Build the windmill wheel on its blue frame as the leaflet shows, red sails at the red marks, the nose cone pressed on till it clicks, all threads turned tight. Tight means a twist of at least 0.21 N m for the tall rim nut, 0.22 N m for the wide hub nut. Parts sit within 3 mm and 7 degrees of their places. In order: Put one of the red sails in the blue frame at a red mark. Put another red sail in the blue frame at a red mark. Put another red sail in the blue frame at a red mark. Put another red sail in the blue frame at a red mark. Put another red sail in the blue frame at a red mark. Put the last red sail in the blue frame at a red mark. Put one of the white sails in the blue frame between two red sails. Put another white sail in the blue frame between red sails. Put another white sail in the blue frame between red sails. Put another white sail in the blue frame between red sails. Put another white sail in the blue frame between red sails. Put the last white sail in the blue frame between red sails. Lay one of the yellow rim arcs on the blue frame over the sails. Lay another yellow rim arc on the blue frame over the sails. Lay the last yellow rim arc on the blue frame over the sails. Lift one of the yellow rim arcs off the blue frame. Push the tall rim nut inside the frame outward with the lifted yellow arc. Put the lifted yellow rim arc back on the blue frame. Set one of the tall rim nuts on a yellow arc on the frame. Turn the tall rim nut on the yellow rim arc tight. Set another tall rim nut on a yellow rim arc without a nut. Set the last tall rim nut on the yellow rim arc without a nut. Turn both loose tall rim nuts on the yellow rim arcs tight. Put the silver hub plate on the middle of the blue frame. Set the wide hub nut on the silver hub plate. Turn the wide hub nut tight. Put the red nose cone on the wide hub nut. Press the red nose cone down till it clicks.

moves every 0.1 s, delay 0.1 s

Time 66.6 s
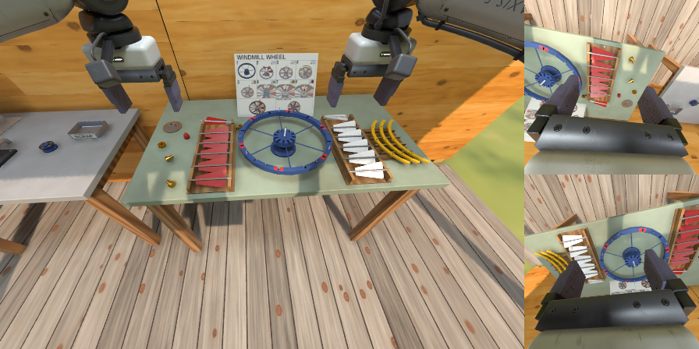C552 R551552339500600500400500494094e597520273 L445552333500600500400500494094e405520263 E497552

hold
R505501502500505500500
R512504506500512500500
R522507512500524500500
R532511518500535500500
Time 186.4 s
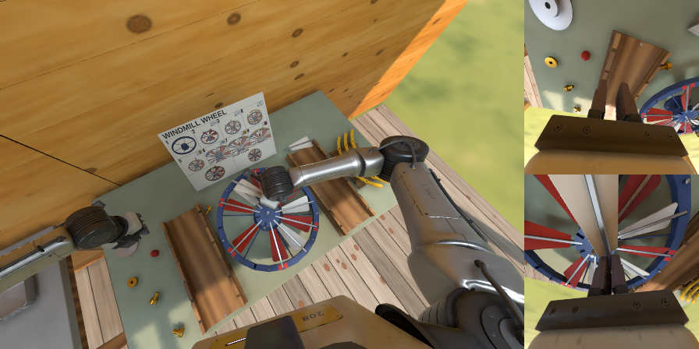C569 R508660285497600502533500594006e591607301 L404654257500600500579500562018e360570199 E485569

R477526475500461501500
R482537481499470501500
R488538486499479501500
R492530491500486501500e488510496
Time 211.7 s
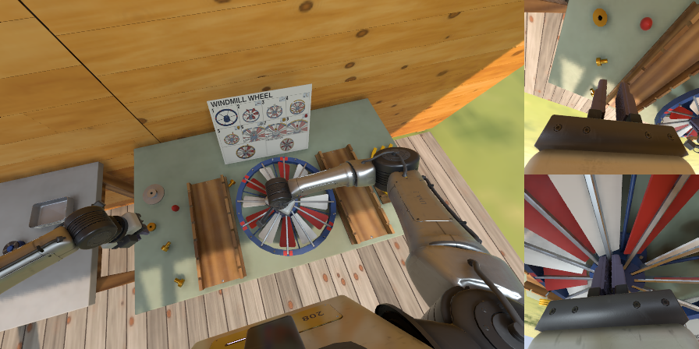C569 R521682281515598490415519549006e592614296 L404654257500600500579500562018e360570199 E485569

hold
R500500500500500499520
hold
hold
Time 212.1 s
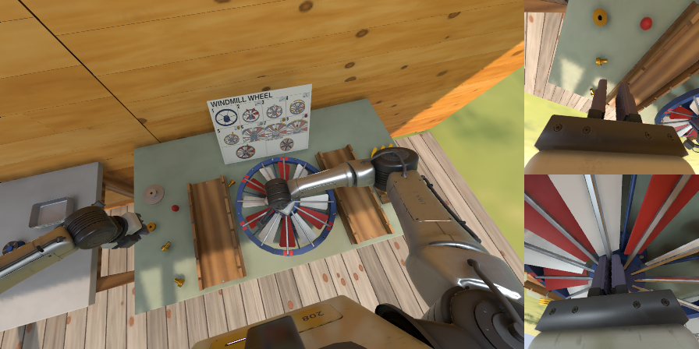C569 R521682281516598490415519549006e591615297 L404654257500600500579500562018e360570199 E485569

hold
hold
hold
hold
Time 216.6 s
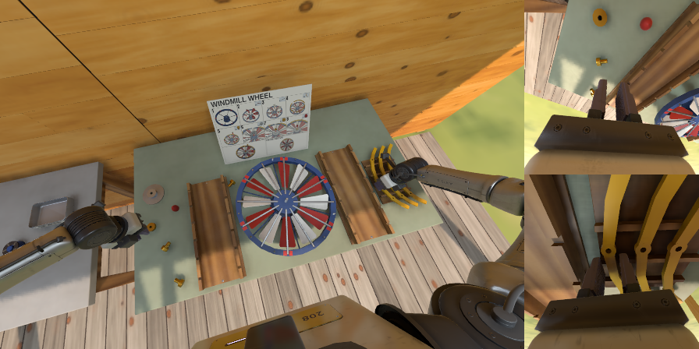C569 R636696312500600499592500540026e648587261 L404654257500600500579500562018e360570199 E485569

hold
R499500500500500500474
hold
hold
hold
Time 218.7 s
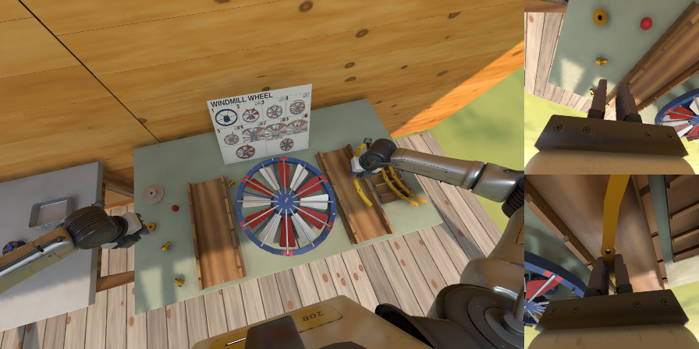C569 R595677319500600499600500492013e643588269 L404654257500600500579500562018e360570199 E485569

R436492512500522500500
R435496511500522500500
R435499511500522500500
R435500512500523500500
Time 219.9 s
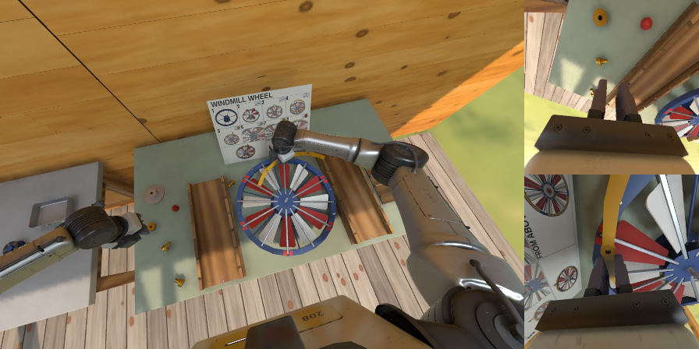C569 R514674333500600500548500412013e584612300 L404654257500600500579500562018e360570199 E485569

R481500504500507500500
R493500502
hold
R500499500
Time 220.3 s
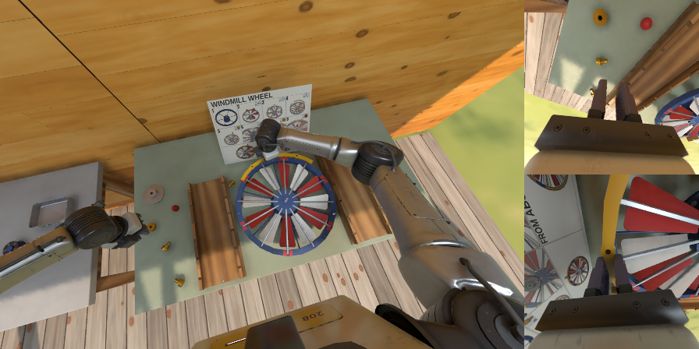C569 R506674334500600500540500408013e579613301 L404654257500600500579500562018e360570199 E485569

hold
R500502500
R501507499500501500500
R501511499
R500512499
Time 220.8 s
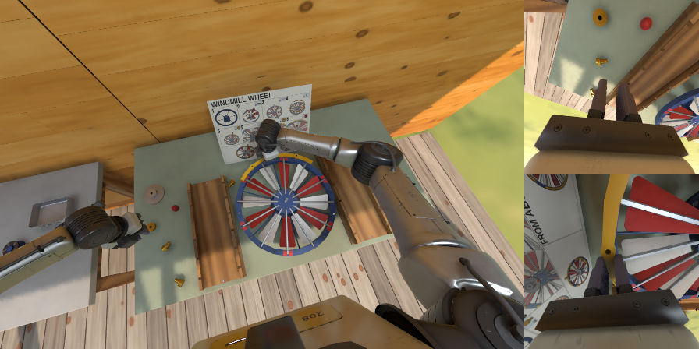C569 R506675334500600500540500408013e579613300 L404654257500600500579500562018e360570199 E485569

R500512500
R500511500
R500509500
R499507500
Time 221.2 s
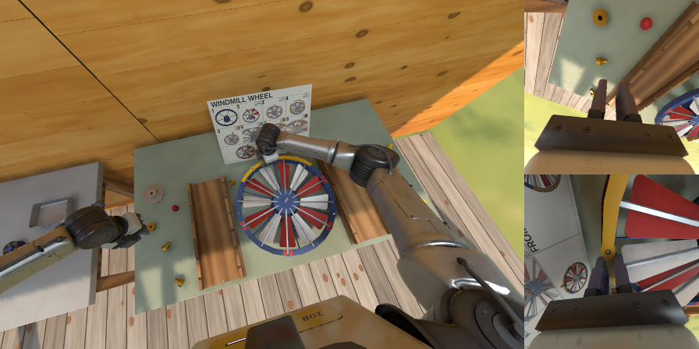C569 R507680334500600500539500408013e578615299 L404654257500600500579500562018e360570199 E485569

R500505500
hold
hold
R500500500500500500500
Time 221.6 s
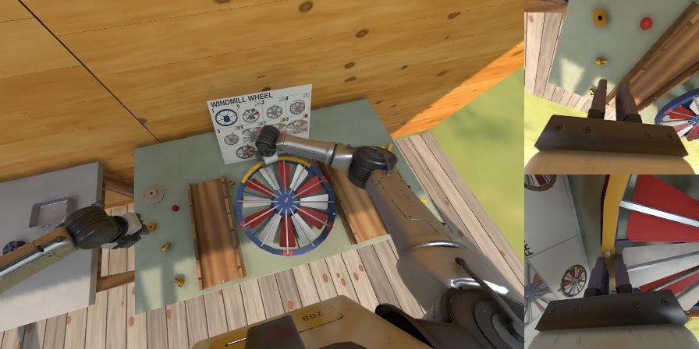C569 R506682334500600500539500408013e577616299 L404654257500600500579500562018e360570199 E485569

hold
R500500500500500500513
hold
hold
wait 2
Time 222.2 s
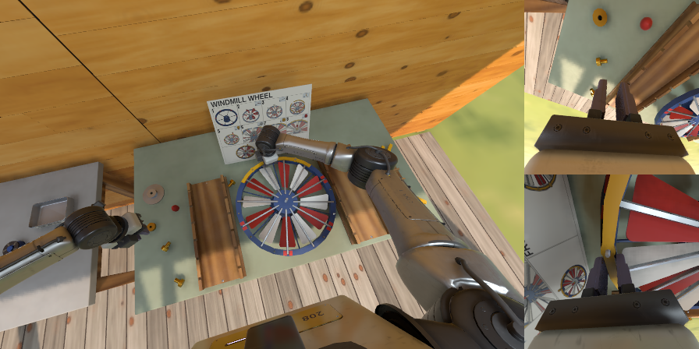C569 R506682334500600500539500408022e577616299 L404654257500600500579500562018e360570199 E485569

hold
R500497500
R500492500
R505485500500499500500
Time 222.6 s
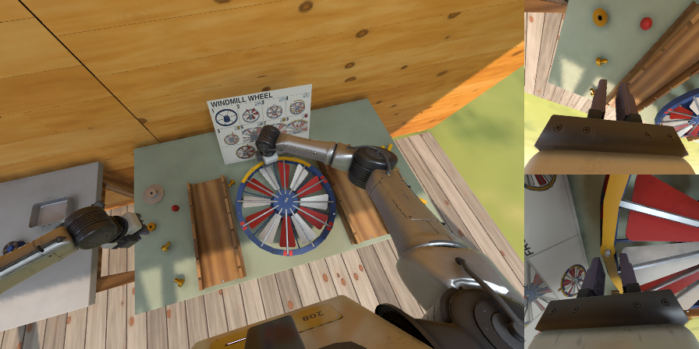C569 R506682334500600500539500408026e578616299 L404654257500600500579500562018e360570199 E485569

R513478499500496500500
R527478497500491500500
R543484494500486500500e544484498
R556492491500483500500
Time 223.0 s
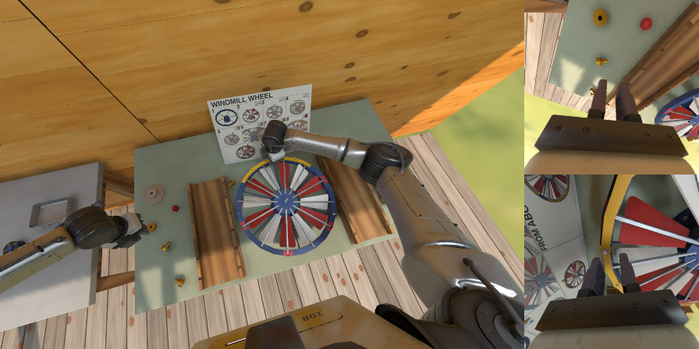C569 R514674333500600500547500412026e585613300 L404654257501600500579500562018e360570199 E485569

R562497490500480500500
R564499490499479500500
R565500490499479500500
R566500491500479500500
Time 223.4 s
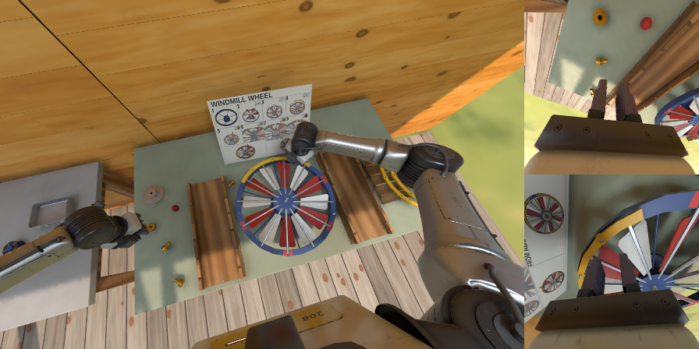C569 R542672329499600500572500431026e612604292 L404654257501600500579500562018e360570199 E485569

R566500490500479500500
R565500490500479500500
R565501490500479500500
R565501491500479500500e537474472
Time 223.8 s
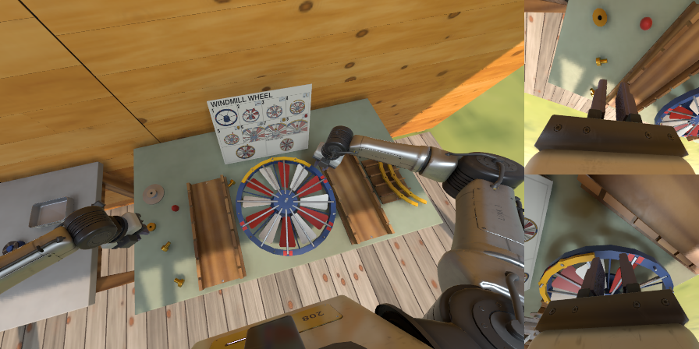C569 R569672325499600500590501455026e631596281 L404654257501600500579500562018e360570199 E485569

R565500491500479500500
R565500491500479500500
R566500490500479500500
R564502490500479500500
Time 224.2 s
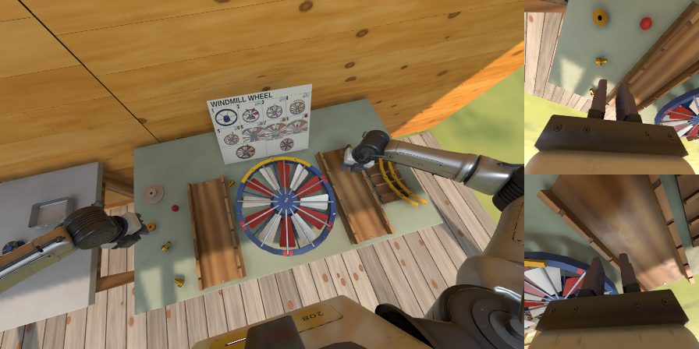C569 R596672321499600500599501484026e644586268 L404654257501600500579500562018e360570199 E485569

R562504491500479499500
R558509492500481499500
R554515492500483500500
R550520492500484500500
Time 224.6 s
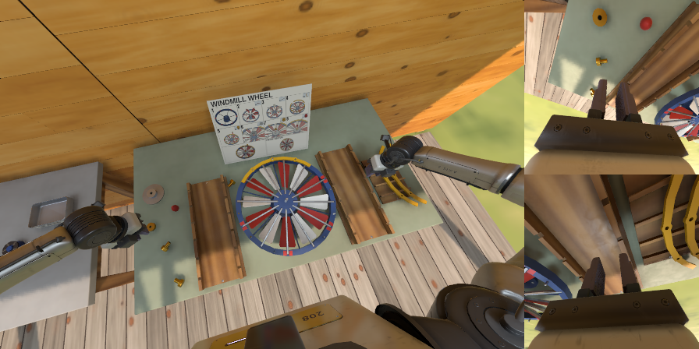C569 R620675318499600499599501511026e650580260 L404654257501600500579500562018e359570199 E485569

R547524493500484500500
R544525493500485500500
R542524494500486500500
R535520495501488500500
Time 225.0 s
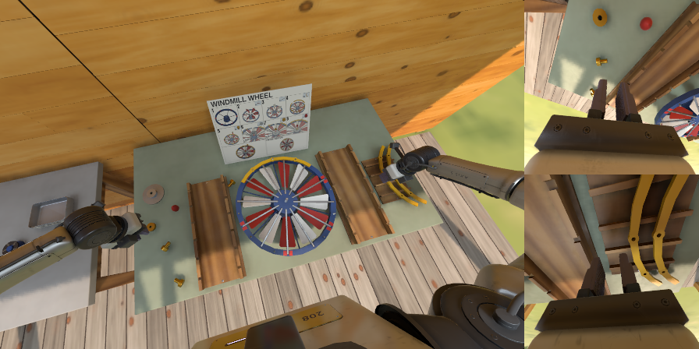C569 R638685315499600499595501531026e650582258 L404654257501600500579500562018e360570199 E485569

R526514496501491499500
R514508497
R506503499500498500500
R501501500
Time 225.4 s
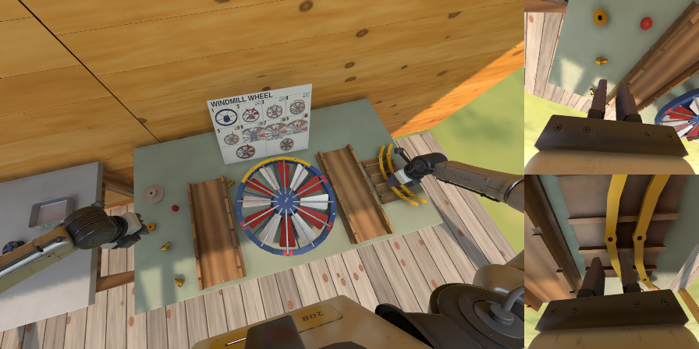C569 R646689314500600500592500539026e650583258 L404654257501600500579500562018e359570199 E485569

hold
hold
R500507501
R500514503500500499500
R500518502
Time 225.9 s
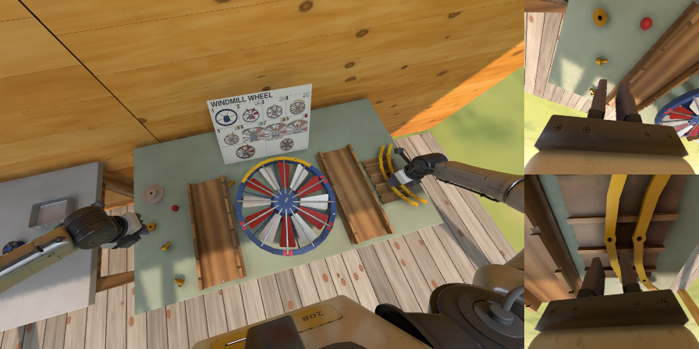C569 R646690314499600500592501539026e650584259 L404654257501600500579500562018e359570199 E485569

R500516501
R501510500
hold
hold
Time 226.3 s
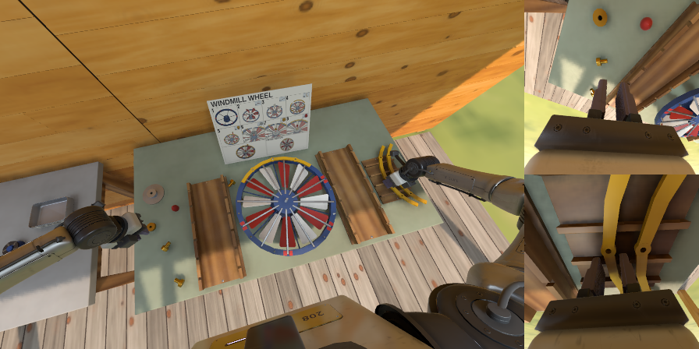C569 R646696314500600500592500539026e648589261 L404654257500600500579500562018e360570199 E485569

hold
R500500500500500500474
hold
hold
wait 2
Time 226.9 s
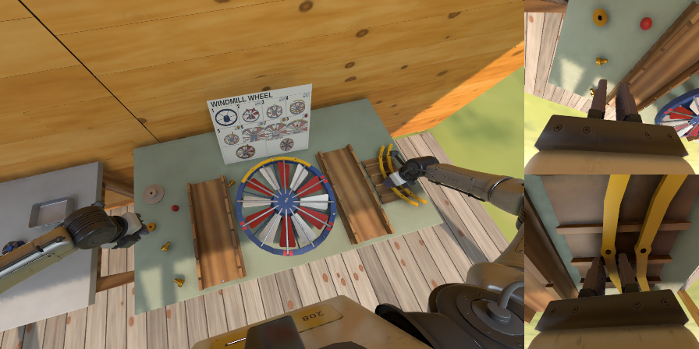C569 R646697314500600500592500539019e648589261 L404654257500600500579500562018e360570199 E485569

hold
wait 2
R500496500
R500489500
R499485500
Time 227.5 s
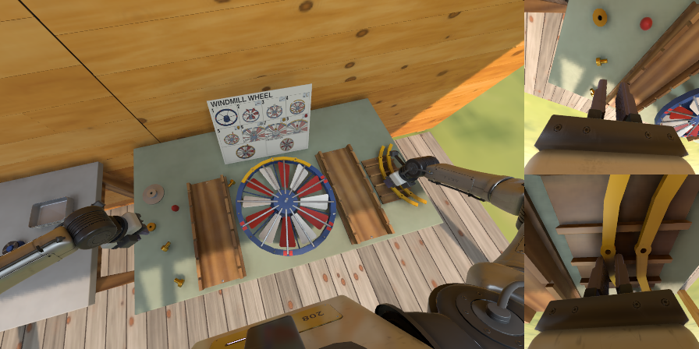C569 R646696314500600500592500539013e648588261 L404654257500600500579500562018e360570199 E485569

R497487499
R487486495500499500500
R472482489500497500500
R458478483500496500500
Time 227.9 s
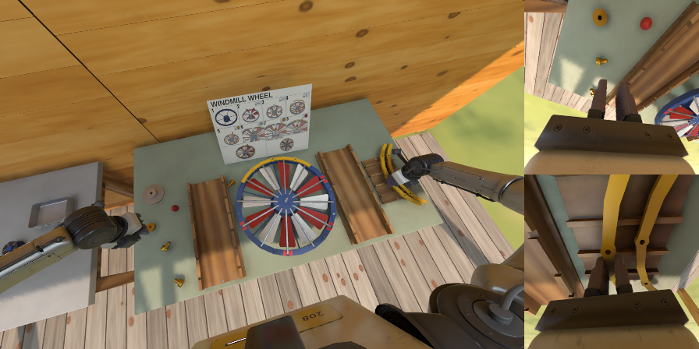C569 R644691313500600500592500540013e650584259 L404654257501600500579500562018e359570199 E485569

R447477478500495500500
R441477476500494500500
R439477475499494501500
R438477475499494501500
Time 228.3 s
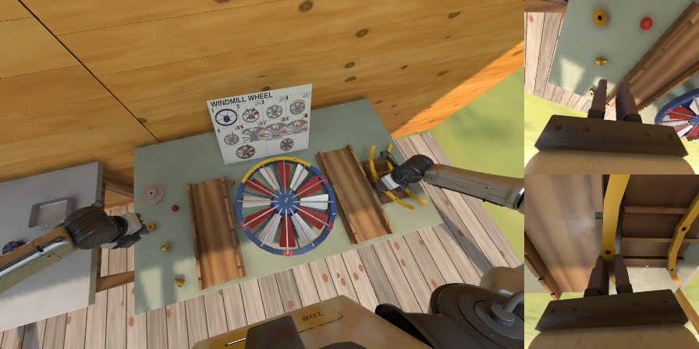C569 R621680304501600500588499547013e653577254 L404654257501600500579500562018e360570199 E485569

R438476475500494500500
R438477474500494500500
R438479474500494500500e492508516
R438484474499493501500e488515521
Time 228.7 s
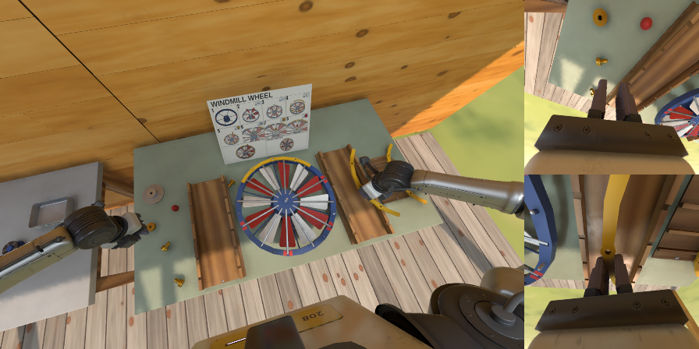C569 R596671293501600500584499554013e651579257 L404654257500600500579500562018e360570199 E485569

R437489475500493501500
R436496473499494500500
R435499473500494500500
R435500473500493500500
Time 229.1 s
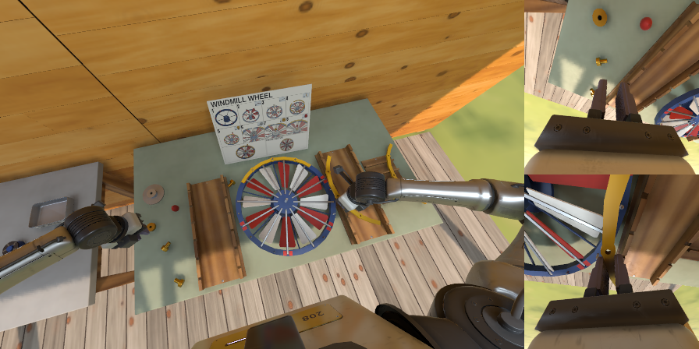C569 R573667284501600500579500561013e645587265 L404654257500600500579500562018e359570199 E485569

R435500473500493500500e454546535
R435500473499493500500e445545535
R435500474500493501500e438544531
R435500474500494501500e433542526
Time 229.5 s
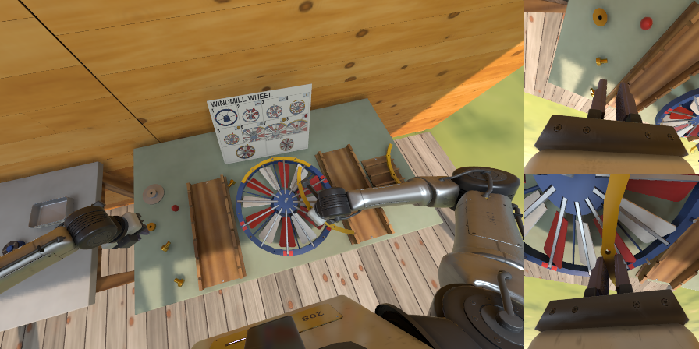C569 R544667271501600499572500569013e620611283 L404654257500600500579500562018e360570199 E485569

R436500473500494500500e428539520
R437501473500494500500e426535514
R439505474500494500500e428531507
R445510476500494501500e435526501
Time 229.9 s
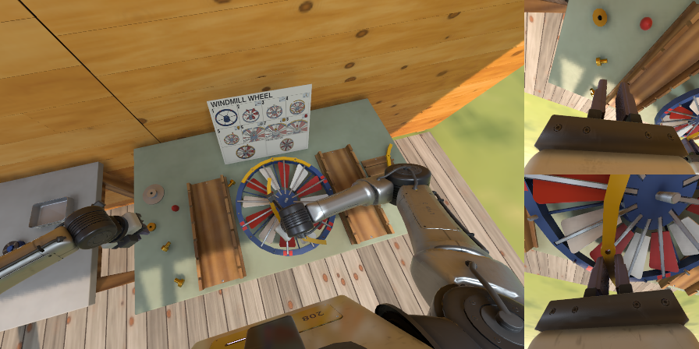C569 R518668261501600500566500575013e591626289 L404654257500600500579500562018e360570199 E485569

R451515479500494501500
R461516484500496501500
R472512489500498500500
R484507494500499500500
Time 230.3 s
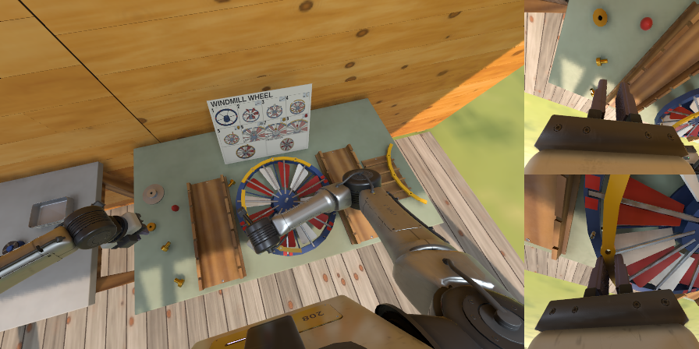C569 R500672253500600500561500579013e574631287 L404654257500600500579500562018e360570199 E485569

hold
hold
hold
hold
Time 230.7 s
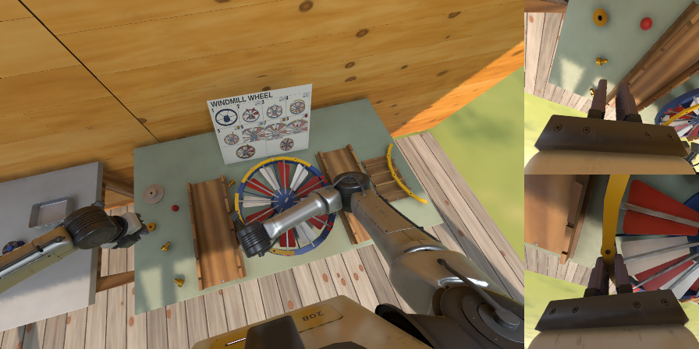C569 R496674252500600500560500580013e570633286 L404654257500600500579500562018e359570199 E485569

R501506498
R502512497500499500500
R502515498
R500514499
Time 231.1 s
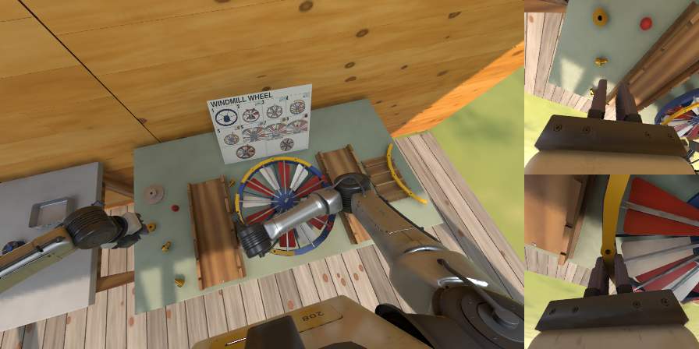C569 R497678251500600499560500580013e571634285 L404654257501600500579500562018e360570199 E485569

R499511500
R500509500
hold
hold
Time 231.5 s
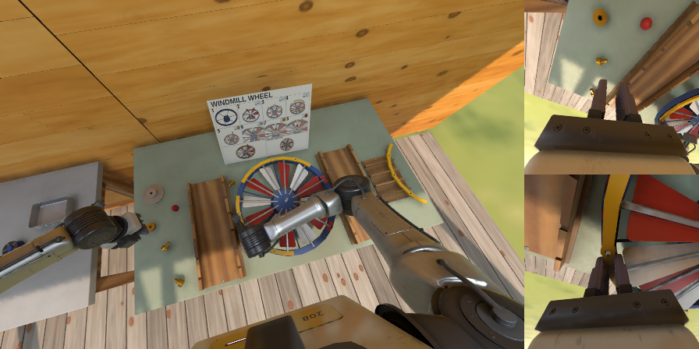C569 R497682251500600499560500580013e571635284 L404654257500600500579500562018e360570199 E485569

R500500500
hold
R500500500500500500513
hold
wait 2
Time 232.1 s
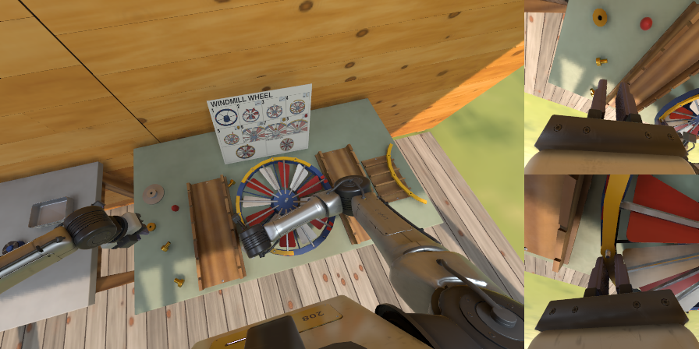C569 R497682251500600500560500580013e571635284 L404654257500600500579500562018e360570199 E485569

hold
hold
hold
R500496500
R503491501
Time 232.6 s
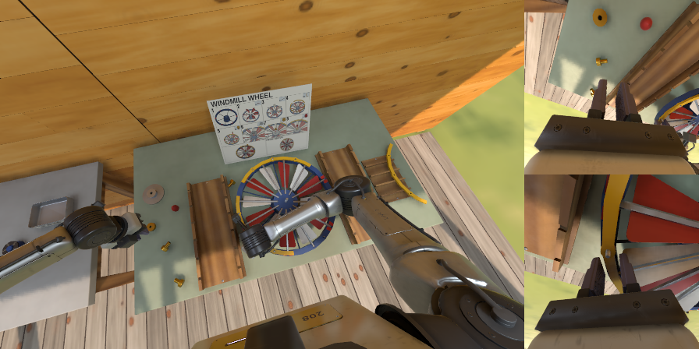C569 R497682251500600500560500580026e571635284 L404654257500600500579500562018e359570199 E485569

R512485505500501500500
R524484511500503500500
R540488518500504500500
R552494522500505500500
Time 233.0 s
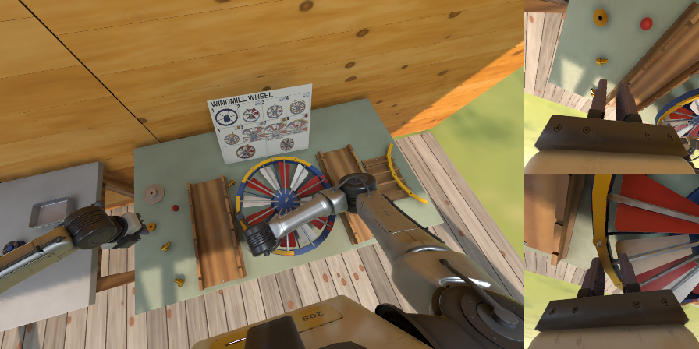C569 R503676254500600500562500579026e581631286 L404654257501600500579500562018e360570199 E485569

R560498524500505500500
R561500525500506500500e568469495
R561500525500506499500e567465491
R561500526500506499500e564462486
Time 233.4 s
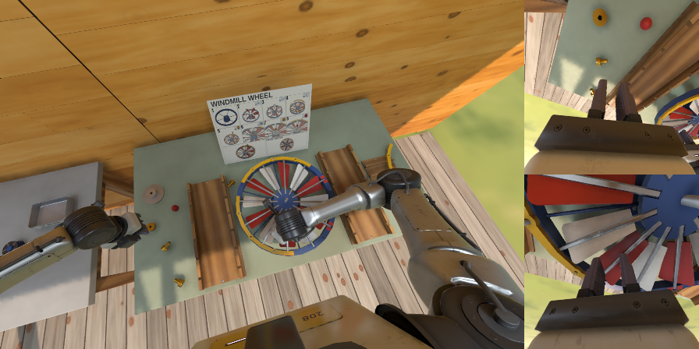C569 R527676264500600500568500574026e609619285 L404654257501600500579499562018e359570199 E485569

R561500525500506500500e561460481
R561500525500506500500
R561500525500505500500
R561501526500505500500
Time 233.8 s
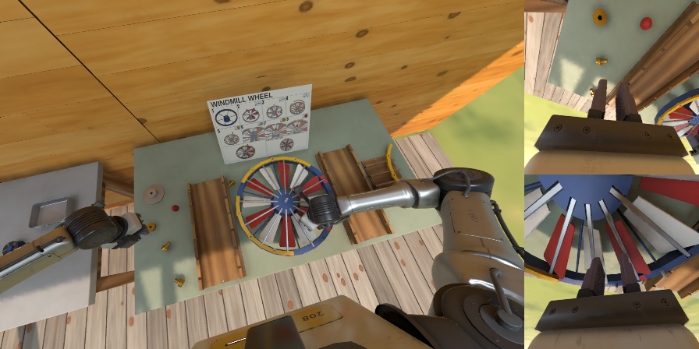C569 R552676274500600500573500568026e632603275 L404654257501600500579499562018e359570199 E485569

R561501525500506500500
R562500525500506500500
R561500525500506500500
R561500526500506499500
